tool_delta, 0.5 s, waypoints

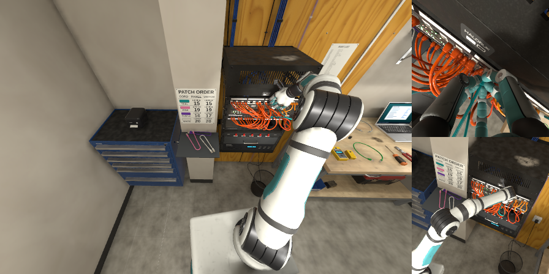R 421 481 739, -13 82 56, 94 28 -19, 8, tips 0 -8 146, 16 -3 145, 8 12 146, -4 13 143, -10 -2 143. Base. Camera 1813, 0 73 69, 100 0 0

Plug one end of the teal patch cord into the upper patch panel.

R505499503498501498492t500522484i488502493m490485489r504485492l515505490 B501500500
